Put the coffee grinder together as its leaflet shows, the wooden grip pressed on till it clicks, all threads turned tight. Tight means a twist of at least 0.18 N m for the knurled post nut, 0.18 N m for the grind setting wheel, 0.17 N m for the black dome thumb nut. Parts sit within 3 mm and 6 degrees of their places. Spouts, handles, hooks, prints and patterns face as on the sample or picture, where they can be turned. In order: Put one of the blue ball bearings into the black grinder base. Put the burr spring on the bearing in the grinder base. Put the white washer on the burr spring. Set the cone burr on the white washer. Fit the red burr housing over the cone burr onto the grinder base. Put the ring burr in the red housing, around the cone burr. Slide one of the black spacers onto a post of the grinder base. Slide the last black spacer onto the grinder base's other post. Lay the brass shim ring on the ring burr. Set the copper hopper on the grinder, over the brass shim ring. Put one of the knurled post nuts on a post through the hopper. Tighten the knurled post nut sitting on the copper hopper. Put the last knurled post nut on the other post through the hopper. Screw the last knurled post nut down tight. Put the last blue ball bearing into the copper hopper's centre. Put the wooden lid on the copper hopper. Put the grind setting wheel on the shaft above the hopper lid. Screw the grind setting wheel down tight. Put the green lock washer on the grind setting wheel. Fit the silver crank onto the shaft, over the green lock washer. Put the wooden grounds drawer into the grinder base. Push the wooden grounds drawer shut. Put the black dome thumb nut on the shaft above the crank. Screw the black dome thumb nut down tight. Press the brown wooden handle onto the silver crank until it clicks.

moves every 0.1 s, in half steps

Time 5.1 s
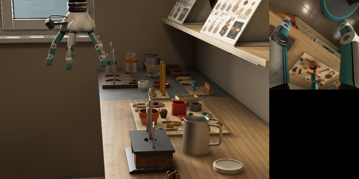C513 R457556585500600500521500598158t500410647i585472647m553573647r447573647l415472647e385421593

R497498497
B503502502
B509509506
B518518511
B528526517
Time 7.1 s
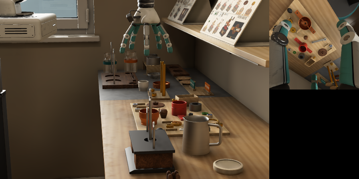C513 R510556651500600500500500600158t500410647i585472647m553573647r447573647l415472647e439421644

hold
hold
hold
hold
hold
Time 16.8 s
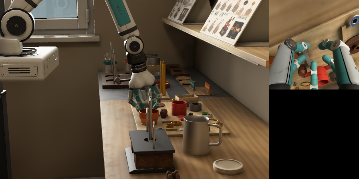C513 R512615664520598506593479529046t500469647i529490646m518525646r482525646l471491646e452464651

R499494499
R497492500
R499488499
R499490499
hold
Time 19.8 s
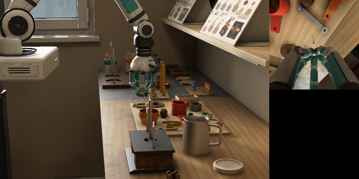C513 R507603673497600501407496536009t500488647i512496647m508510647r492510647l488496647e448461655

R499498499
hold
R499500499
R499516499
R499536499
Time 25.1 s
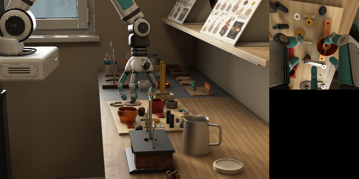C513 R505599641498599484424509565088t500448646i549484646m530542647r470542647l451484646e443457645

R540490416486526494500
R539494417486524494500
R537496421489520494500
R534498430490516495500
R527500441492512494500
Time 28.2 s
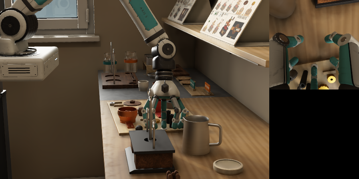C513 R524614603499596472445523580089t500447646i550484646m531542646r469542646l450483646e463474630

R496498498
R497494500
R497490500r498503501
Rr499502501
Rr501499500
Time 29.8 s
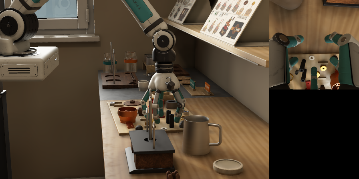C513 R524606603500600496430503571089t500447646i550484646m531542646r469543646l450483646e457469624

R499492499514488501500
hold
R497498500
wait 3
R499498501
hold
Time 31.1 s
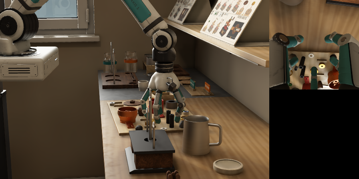C513 R524606603500600500427500569089t500447646i550484646m531542646r469543646l450483646e456469623

Rt500489503i516495502m507509503r494509503l484495502
Rt500476503i535488499m514520503r486519503l464489499
Rt500472500i549484488m518525499r482525499l447483485
Rt500476497i539487485m515521497r485520497l461487485
Rt500486497i527491484l475492485
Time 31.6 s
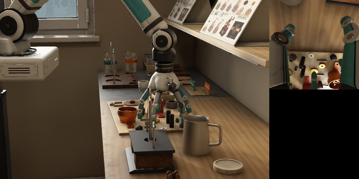C513 R524606603500600500427500569152t500416648i598468640m549568648r451568648l399467638e456469623

Rl489496491
Ri507498494l494498494
Ri503499497
R497498503t500509500m498497500r502498500
R494496508500498500500t500512500m496494500r504495500
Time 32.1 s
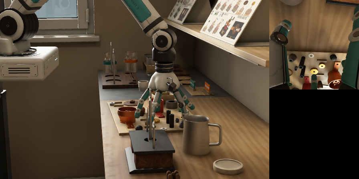C513 R524606603500600500427500569158t500412647i612463629m552572647r448572647l391465633e456469623

R491492514t500511500m495492500r506492500
R491492516t500508500m494492500r506492500
R488492519500498500500t500506500m494492500r506492500
R484492525500494500500t500505499m494492499r506492499
R481492533500494500500t500504499m494492499r506491499
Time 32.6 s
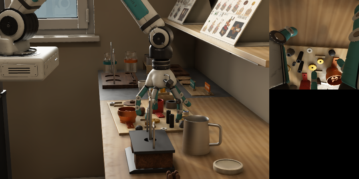C513 R521604609500600500425500566129t500428647i613463629m543559647r457559647l391465633e454466626

R481492536500494500500t500505500m494492500r506491500
R480492537500492500500t500507500m494492500r506491500
R478492541500490500500t500508500m493491500r507491500
R475494544500488500500t500508500m493491500r507491500
R473494545500486500500t500508500m493491500r507491500
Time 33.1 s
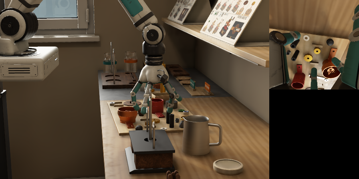C513 R516602620500600500420501560100t500438646i613463629m533546647r467545646l391465633e450462631

R473494545500486500500t500507500m493491500r507491500
R475494547501486501500t500507500m493490497r507491497
R473496548501486501500t500509500m493490493r507491493
R473496548501484499500t500510500m494491490r506491489
R475496547501484499500t500511497m494492489r506491489
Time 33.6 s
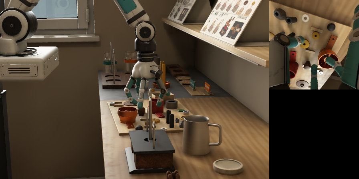C513 R509601633500600500412501548066t500451646i613463629m522530640r478530639l391465633e446458637

R473496545500484500500t500511493m494492493r506492493
R475496547500484500500t500511490m494492496r506492497
R473498548501482501500t500510490m494492499r504495499
R472498547501482501500t500510493m497495500r503496500
R473498545500482500500t500509497m498497500r502497500
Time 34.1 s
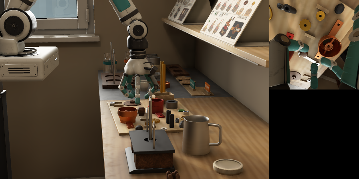C513 R502601647500600500405500533037t500469634i613463629m514519633r485520633l391465633e442456643

R473498545500482500500t500507499
R475498547501484499500t500506500
R475498547503484500500t500499499i499500501m498497498r502497498l496499497
R475498547501482501500t500502500i501500500m499500500r500499500
R472500547500482500500m500501500l496499496
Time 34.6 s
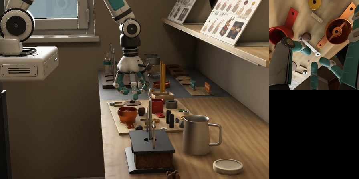C513 R496601660500600500401500516028t500476633i613463629m512517632r488517632l389464631e438454649

R472500547500484500500m501501501
R473500545500484500500r500501500
R473502545501484501500
R473502545503486500500
R475500544501486499500
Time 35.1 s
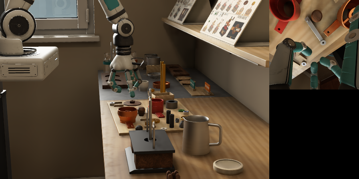C513 R489602674500600500400500501028t500478633i612464630m513518633r487518632l387463629e436454654

R476500545500486500500
R476502545501488501500
R476504543501488501500
R478504538501490499500
R480504534501492499500
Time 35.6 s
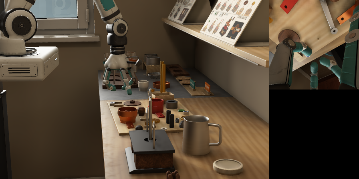C513 R483603686500600500401500489028t500478633i612464630m513518633r487518632l387463629e434454660

R481504530500492500500
R483504529500494500500
R483504526501496501500
R486504520501496501500
R489502515
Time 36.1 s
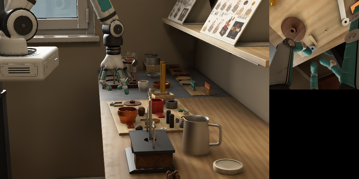C513 R478604694500600499401500484028t500478633i612464630m513518633r487518632l387463629e433455664

R491502514
R492504512501498499500
R494502508
R496500501500500500500
hold
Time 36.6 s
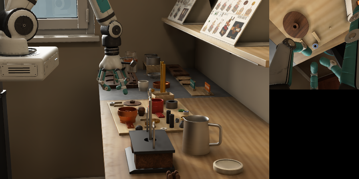C513 R477605697500600500401500483028t500478633i612464630m513518633r487518632l387463629e433456666

hold
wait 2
R496512498
R495526497
R496542496
R497552497
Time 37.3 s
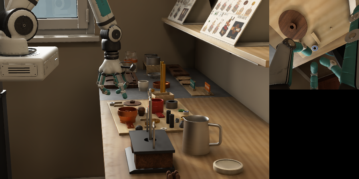C513 R476611697500600500401500483028t500478633i612464630m513518633r487518632l387463629e437459669

R497552497
R497542497
R497530497
R499518499
R499508499
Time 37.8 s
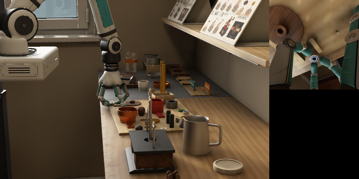C513 R476622697500600500401500483028t500478633i612464630m513518633r487518632l387463629e444465674

hold
Rt500502500m499498500r501499500
Rt500505500m497496500r503496500
Rr505493500
Rt500505500m497496500r503496500
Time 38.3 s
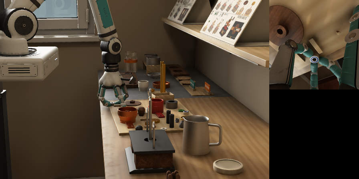C513 R476622697500600500401500483019t500482633i612464630m511515633r490514633l387463629e444465674

Rt500499500m499500500r503496500
Rt500501499i501500499m499499499r500499499l501500501
Rt500504497i499500500m498497497r502498497l503501503
Rt500507496i496501503m497495497r502497497l506502505
Rt500504497i494502505m498497498r501498498l506502505
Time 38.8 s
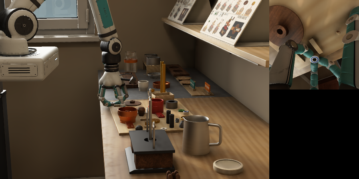C513 R476622697500600500401500483017t500484632i607465634m510514632r491513632l391465632e444465674

Ri494502505l506502505
Rt500504497i495502504m498496497r502497498l506502505
Rt500505497i495502504l506502505
Ri495502504m498495497r502496498l506502504
R496496498l506502504
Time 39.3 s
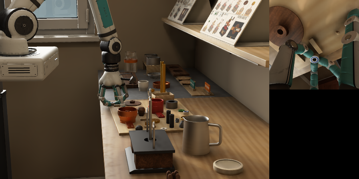C513 R476622696501600499401500483016t500483632i605466637m510514632r491512632l400468639e444465674

R497482494l507502504
R501464486504502502500i496501503l507502504
R508442464503508500500t500504498m499497499r501498499
R513428437500512500500l505502502
R517426415500518500500t500504497m498497498r501498498
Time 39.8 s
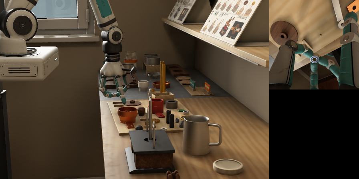C513 R479608686500600500401500490017t500483632i600467640m510514633r491512632l409470644e437457664

R521430401501524501500m498496497r502497498l503501501
R523434394499528501500t500505496m498495496r502497497
R525440389497532500500r502496497
R523446385499534501500
R525448384499536501500r502497498
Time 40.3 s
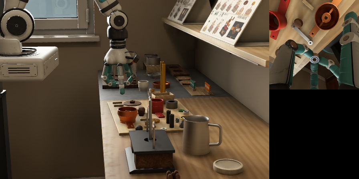C513 R485592657499600501402499519016t500483632i600467640m510514632r491512632l411471645e425448646

R526452382497538500500
R526456382497540500500
R525458381497540500500
R526460380497540500500
R528462378499540501500
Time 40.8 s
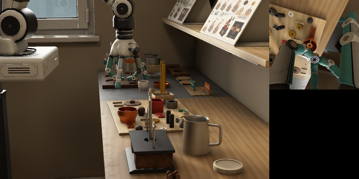C513 R492580625500600501416499554016t500483632i600467640m510514632r492512632l411471645e420447637

R528462378499540501500
R527466377496540501500
R527468377496540501500
R528470375497540500500
R528472375497538500500
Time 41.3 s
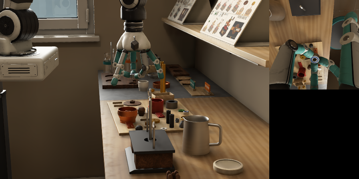C513 R500571591499600500442500581016t500483632i600467640m510514632r492512632l411471645e424449628

R527474377497534500500
R528478378499530501500
R526482380499528501500
R526486385499524499500m498496498r501497499
R521490401499518499500r501497498
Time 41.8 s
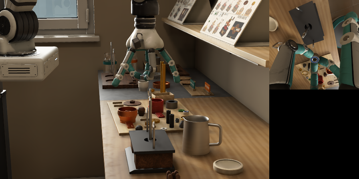C513 R507566558499600500465499594016t500484632i600467640m510514632r491512632l411471645e434456614

R514498420497512500500m498495497
R510506445497506500500m498496497r501497498
R506512468t500504498m499496498r501498499
R502508487
hold
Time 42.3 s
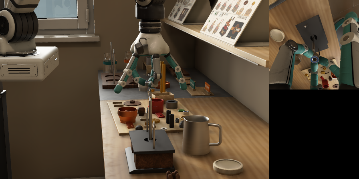C513 R510568547499600500469500595017t500483632i600467640m510514632r491512632l411471645e439462606

Rt500504497
hold
hold
hold
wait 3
R502508509
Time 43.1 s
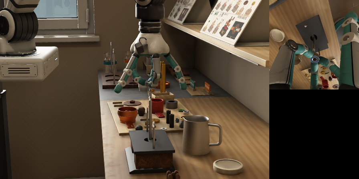C513 R510568548499600499469500595017t500483632i600467640m511514632r491512632l411471645e439462606

R506520513
R504536510
R500548506
R497554503
R499556501
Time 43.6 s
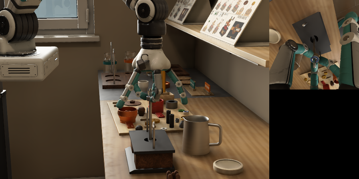C513 R511581549499600499469500595017t500483632i600467640m511514632r491512632l411471645e442465604

R499556501
R499552501m498497498r500498499
R497536503
R497522503
R497510503
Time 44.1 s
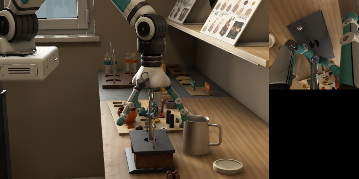C513 R511592549499600499469500595017t500483632i600467640m510514632r491512632l411471645e446470601

hold
R499498501
hold
Rt500503498m499497498
Rt500501499m500499499r500499499
R499496501t500499500m500501500r500501500
R499494501
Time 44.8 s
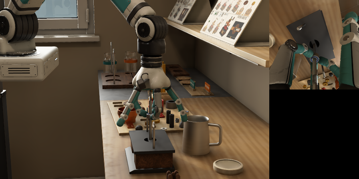C513 R511592549499600499469500595018t500482633i600467640m511514632r491513632l411471645e446470601

R499490501t500499500m501501500r499501500
R499478501r499501500
R499460501t500497500m502502500r498503500
R499436501i503499498r497503500l494498497
R497416500t500501500i513496489m499499500r500500501l477492484
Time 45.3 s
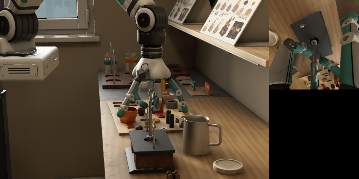C513 R511583549499600499469500595024t500479633i601467640m512516632r489515632l410471644e443466603

R496414501t500504498i511496490m498498499r501498499l479493486
R498422504t500502500i509497492m499499500r501499500l485495489
R502442511500502500500t500501500
R506462522i503499497m500500501
R512480546500508500500i503499497l499500499
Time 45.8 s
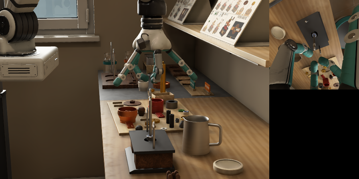C513 R512565552499600499470501595020t500482632i610464631m511515633r490514632l388463630e438460609

R519496569500516500500i503499497
R526510592500524500500
R530518605501530499500
R532526611501536499500
R532530611501542499500
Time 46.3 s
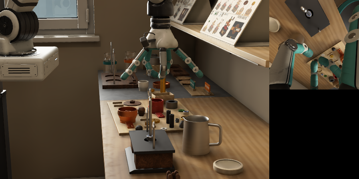C513 R519569577499600499494501600020t500482632i611464631m511515633r490514632l387463629e440458618

R532536608501544499500
R531538607501546499500
R531542604501546499500
R531546604501546499500
R530552602501546499500
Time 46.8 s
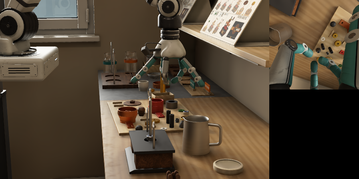C513 R529580606499600499537501593020t500482632i611464631m511515633r490514632l387463629e447460627

R529556598501544499500
R526560592501538499500
R524562583501534499500
R520560568501526499500
R516554550501518499500
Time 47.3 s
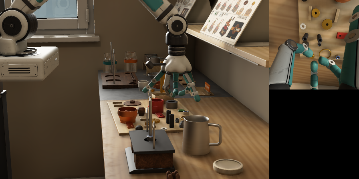C513 R537597631500600499566501575020t500482632i611464631m511515633r490514632l387463629e459469636

R507544532501510499500
R505532517501506499500
R501516507
hold
hold
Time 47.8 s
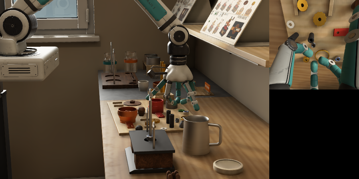C513 R538605636500600500570500571020t500482632i611464631m511515633r490514632l387463629e463473638

hold
hold
hold
R499498496
hold
hold
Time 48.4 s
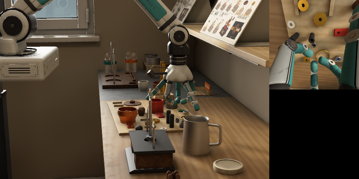C513 R538605635500600500570500571020t500482632i611464631m511515633r490514632l387463629e463473638

hold
R497510500
R497526500499498499500
R499542499
R499552499
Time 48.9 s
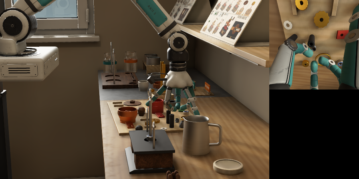C513 R538612635500600499570500572020t500482632i611464631m511515633r490514632l387463629e465476638

R499552499
R499544499
R497530500
R499518499
R499508499
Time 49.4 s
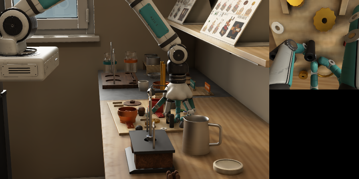C513 R538622635500600499570500572020t500482632i611464631m511515633r490514632l387463629e470482638

hold
hold
Rt500503500i501500498m498497499r502498500
Rt500505500m497496499r503496500
Rm497496500
Rt500505500m497496500r503496500
